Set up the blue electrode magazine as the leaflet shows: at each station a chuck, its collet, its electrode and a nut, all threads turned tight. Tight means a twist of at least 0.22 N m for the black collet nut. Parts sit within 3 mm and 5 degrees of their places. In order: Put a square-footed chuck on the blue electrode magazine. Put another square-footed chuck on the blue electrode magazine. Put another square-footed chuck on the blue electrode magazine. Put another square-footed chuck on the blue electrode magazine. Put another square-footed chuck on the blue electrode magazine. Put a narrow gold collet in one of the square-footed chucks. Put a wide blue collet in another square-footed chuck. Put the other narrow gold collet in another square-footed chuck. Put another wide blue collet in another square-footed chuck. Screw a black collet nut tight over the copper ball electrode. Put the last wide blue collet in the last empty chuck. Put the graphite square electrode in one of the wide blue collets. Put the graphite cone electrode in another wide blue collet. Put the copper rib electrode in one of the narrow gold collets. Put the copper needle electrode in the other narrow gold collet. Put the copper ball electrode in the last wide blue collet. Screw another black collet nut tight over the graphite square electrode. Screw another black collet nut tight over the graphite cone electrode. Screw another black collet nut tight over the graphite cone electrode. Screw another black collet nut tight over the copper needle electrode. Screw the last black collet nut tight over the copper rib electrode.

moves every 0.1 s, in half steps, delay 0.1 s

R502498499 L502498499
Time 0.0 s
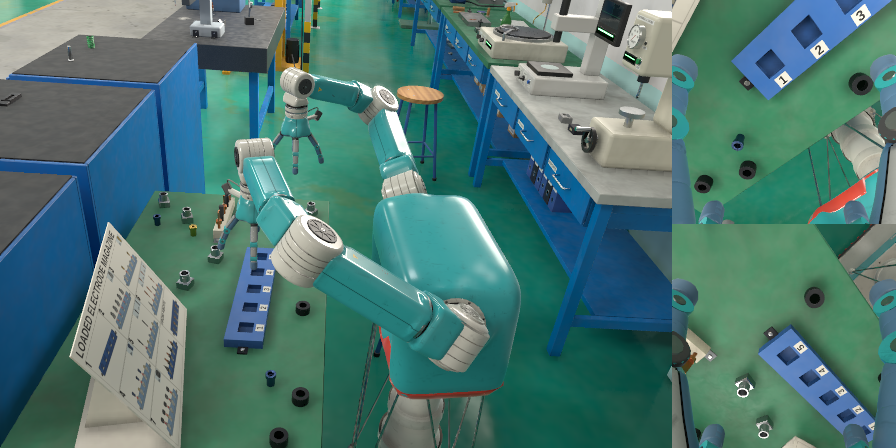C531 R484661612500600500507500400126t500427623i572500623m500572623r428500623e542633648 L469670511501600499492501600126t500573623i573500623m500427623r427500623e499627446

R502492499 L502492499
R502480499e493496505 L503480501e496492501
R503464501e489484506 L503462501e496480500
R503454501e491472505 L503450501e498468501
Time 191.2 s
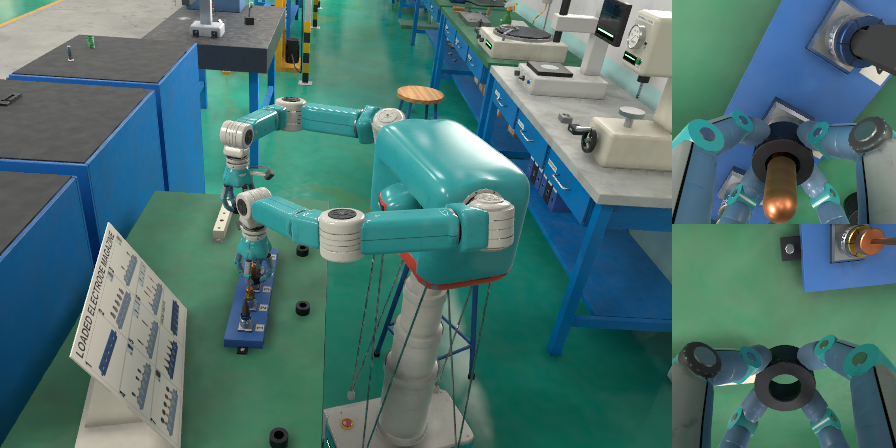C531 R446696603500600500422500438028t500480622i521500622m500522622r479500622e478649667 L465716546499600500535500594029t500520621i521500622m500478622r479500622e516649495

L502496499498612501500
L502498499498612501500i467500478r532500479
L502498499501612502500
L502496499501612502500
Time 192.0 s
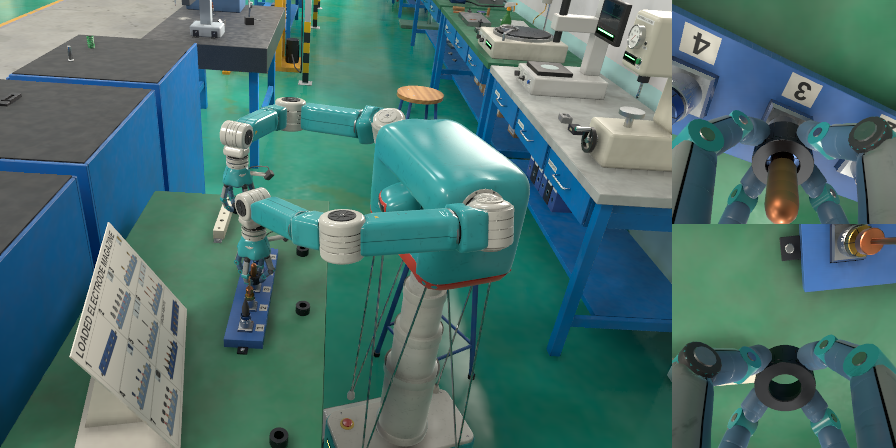C531 R446696603500600500422500438028t500480622i521500622m500522622r479500622e478649667 L465716545500600501590500456029t500520621i521500622m500478622r479500622e516650495

L502496499500512500500
hold
hold
Lt500489495i481500491m500518492r518500492
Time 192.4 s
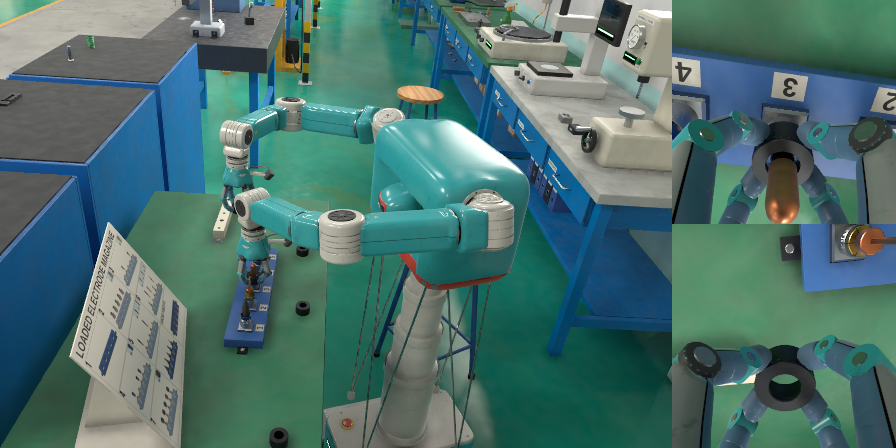C531 R446696603500600500422500438028t500480622i521500622m500522622r479500622e478649667 L465716545501600501580500440029t500520621i521500622m500478622r479500622e516650495

L502496499500498500500t500501500i499500500m500501500r501500500
Lt500502500i501500500m500499500r499500500
L502498499500492500500t500503500i502500500m500498500r498500500
L502498499500454500500t500503500i503500500m500497500r497500500
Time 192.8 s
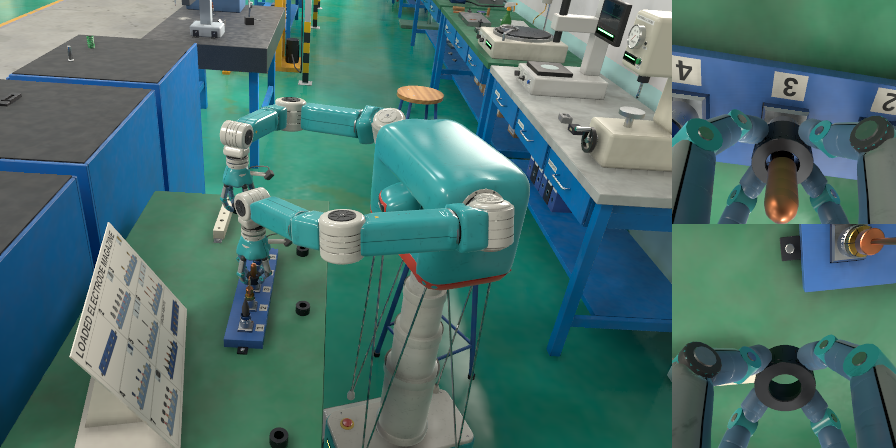C531 R446696603500600500422500438028t500480622i521500622m500522622r479500622e478649667 L465716545501600501580500441033t500522622i523500623m500476623r478500623e516650495

L503498501500414500500t500505501i505500500m500495500r494500500
L503496501500394500500t500505501i506500500m500494500r494500500
L503496501500390500500t500504501m500496500
L503496501500388500500
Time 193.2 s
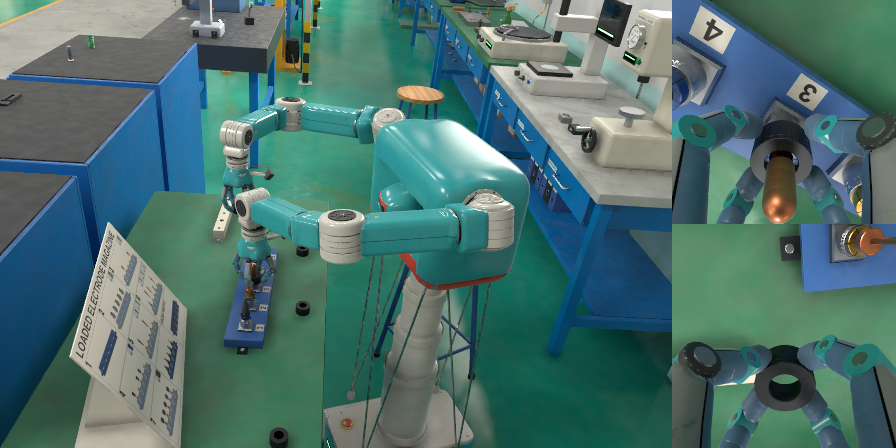C531 R446696603500600500422500438028t500480622i521500622m500522622r479500622e478649667 L465716545500600501599500490042t500527622i528500623m500472623r473500622e516649495

L502498499502388499500t500502500i501500500r498500500
L502498499502388499500t500502500
L503498501500388500500
L501496502500388500500
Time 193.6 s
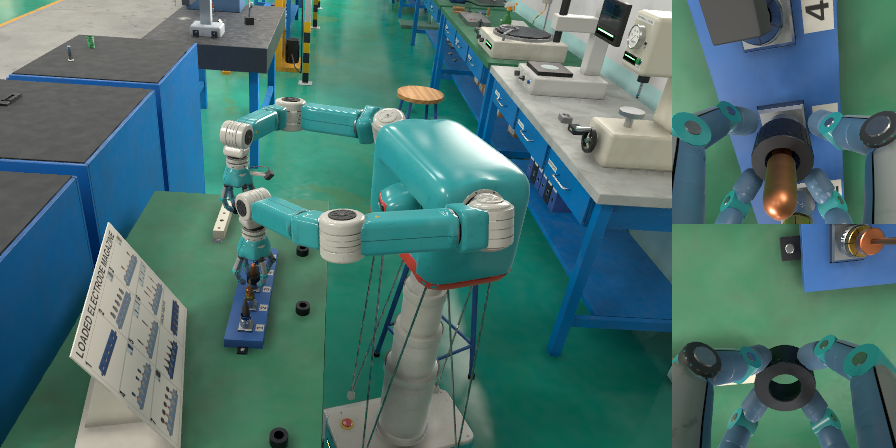C531 R446696603500600500422500438028t500480622i521500622m500522622r479500622e478649667 L465716545500600501574500567047t500530623i530500623m500470623r470500622e516649495

L501496502502388499500
L503496501502388499500
L503496501500388500500
L502496499500388500500
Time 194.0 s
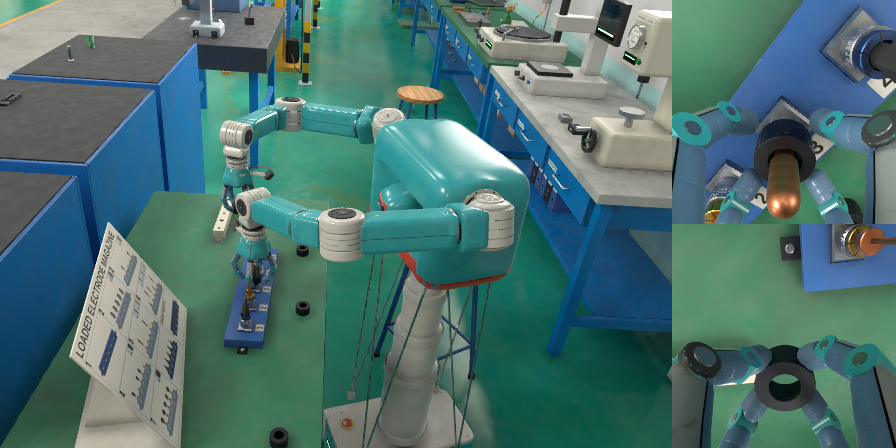C531 R446696602500600500422500438028t500480622i521500622m500522622r479500622e478649667 L465716545500600500500500600047t500530623i530500623m500470623r470500622e516648495

L502498499500390500500
L502498499500390500500
L503496501502388499500
L503496501502388499500
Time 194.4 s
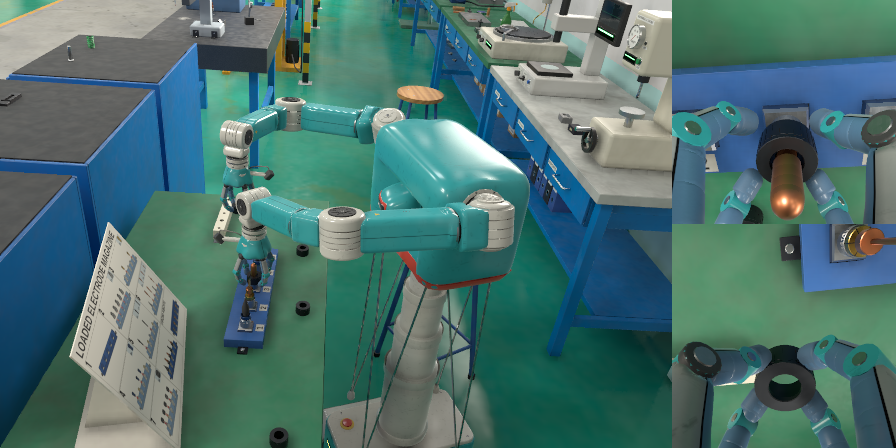C531 R446696602500600500422500438028t500480622i521500622m500522622r479500622e478649667 L465716545500600499427500568047t500530623i530500623m500470623r470500622e516648496

L501496502500388500500
L501498502500388500500
L503498501500388500500
L502496499502388499500
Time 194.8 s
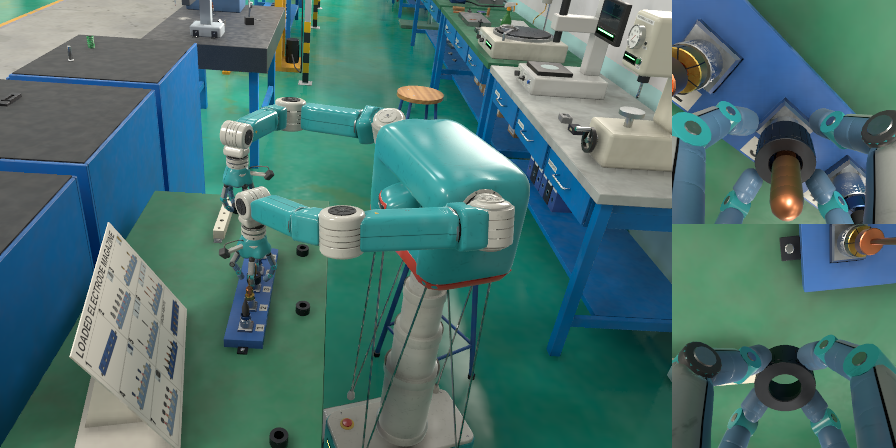C531 R446696603500600500422500438028t500480622i521500622m500522622r479500622e478649667 L465716545500600499400500491047t500530623i530500623m500470623r470500622e516647496

L502496499502388499500
L503496501500388500500
L503496501500388500500
L503496501502390499500
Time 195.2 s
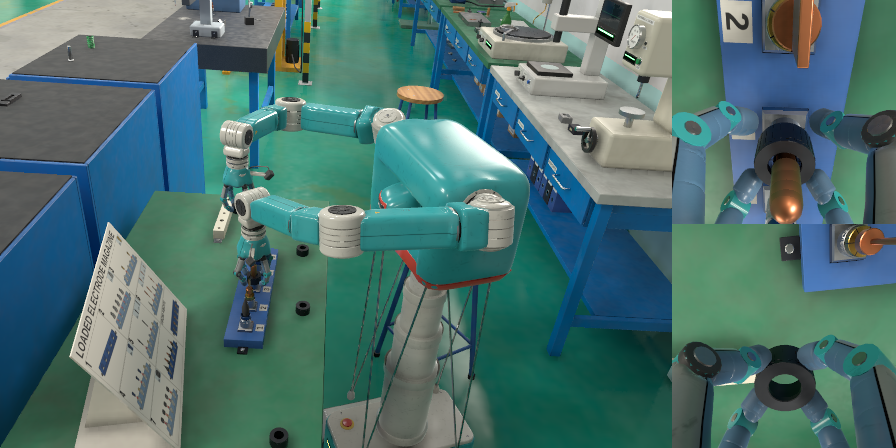C531 R446696602500600500422500438028t500480622i521500622m500522622r479500622e478649667 L465716545501600500440500420047t500530623i530500623m500470623r470500622e516647496

L502498499502390499500
L502498499499388498500
L502496499499396498500
L503496501500434500500
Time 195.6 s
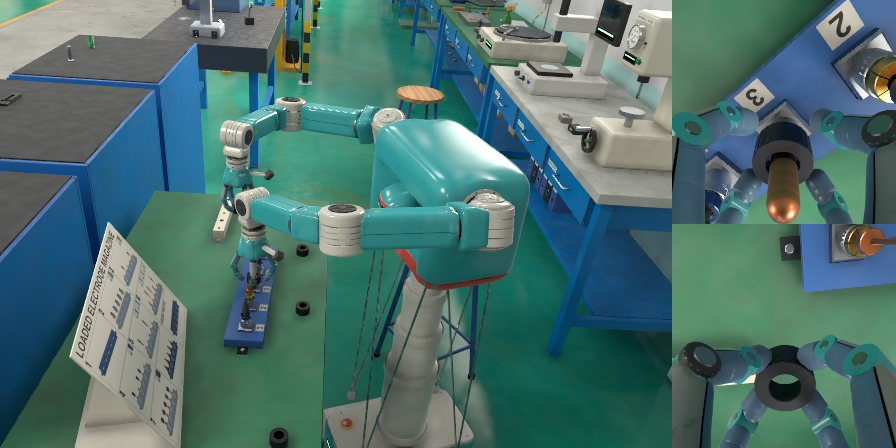C531 R446696602500600500422500438028t500480622i521500622m500522622r479500622e478649667 L465716545501600500519500402047t500530623i530500623m500470623r470500622e516646496

hold
hold
hold
Lt500493500i492500500m500508500r507500500
Lt500498500i496500499m500505499r504500500
